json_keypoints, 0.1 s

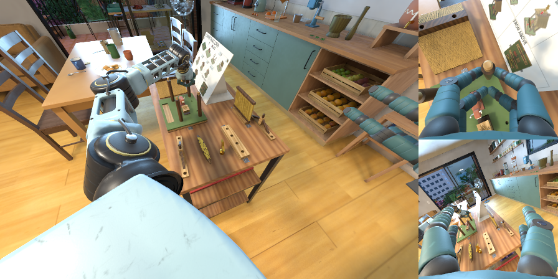R 439 5 386, 58 81 -7, 73 -56 -38, 112, tips 19 -66 131, 19 66 131, -19 66 131, -19 -66 131. L 502 714 132, 37 44 -82, 76 -65 -1, 14, tips 18 15 131, 19 -15 131, -19 -7 127, -19 6 127. Base. Head 49 50. Camera 103 60 540, 42 49 -77, 76 -65 0
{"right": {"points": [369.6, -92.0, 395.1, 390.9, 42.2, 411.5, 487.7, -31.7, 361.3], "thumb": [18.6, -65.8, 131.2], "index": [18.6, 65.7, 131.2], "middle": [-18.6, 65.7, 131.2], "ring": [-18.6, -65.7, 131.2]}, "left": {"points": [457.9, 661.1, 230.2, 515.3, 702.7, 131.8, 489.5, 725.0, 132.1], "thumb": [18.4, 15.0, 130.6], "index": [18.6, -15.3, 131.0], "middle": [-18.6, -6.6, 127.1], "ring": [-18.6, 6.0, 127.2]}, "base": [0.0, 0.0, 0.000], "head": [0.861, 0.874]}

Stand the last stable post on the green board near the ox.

{"right": {"points": [369.7, -91.9, 394.9, 391.1, 42.3, 411.5, 487.8, -31.6, 361.2]}, "left": {"points": [458.5, 661.4, 223.9, 510.5, 707.6, 125.6, 495.3, 720.7, 125.8], "thumb": [18.4, 5.2, 127.0], "index": [18.6, 1.6, 124.1], "middle": [-18.6, -1.8, 124.5], "ring": [-18.6, 1.2, 124.5]}}
